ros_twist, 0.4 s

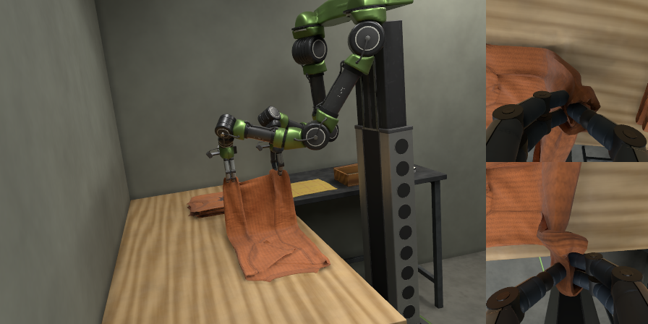R 346 -64 230, 0 0 -100, -10 -100 0, 1, tips 0 -8 144, 12 9 146, -12 11 146. L 550 -100 232, 0 0 -100, -10 -99 0, 0, tips 0 8 144, 12 -6 145, -12 -5 146. Base. Camera 963 1560 646, -27 -94 -20, -95 30 -12

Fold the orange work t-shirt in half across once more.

right_twist: {linear: {x: 0.000, y: 0.000, z: -0.002}, angular: {x: 0.00, y: 0.00, z: 0.00}}
right_gripper: {position: 0.000}
right_thumb: {thumb_x: 0.000, thumb_y: 0.000, thumb_z: 0.000}
right_index: {index_x: 0.000, index_y: 0.000, index_z: 0.000}
right_middle: {middle_x: 0.000, middle_y: 0.000, middle_z: 0.000}
left_twist: {linear: {x: 0.000, y: 0.000, z: 0.000}, angular: {x: 0.00, y: 0.00, z: 0.00}}
left_gripper: {position: 0.000}
left_thumb: {thumb_x: 0.000, thumb_y: 0.000, thumb_z: 0.000}
left_index: {index_x: 0.000, index_y: 0.000, index_z: 0.000}
left_middle: {middle_x: 0.000, middle_y: 0.000, middle_z: 0.000}
cmd_vel: {linear: {x: 0.000, y: 0.000}, angular: {z: 0.000}}
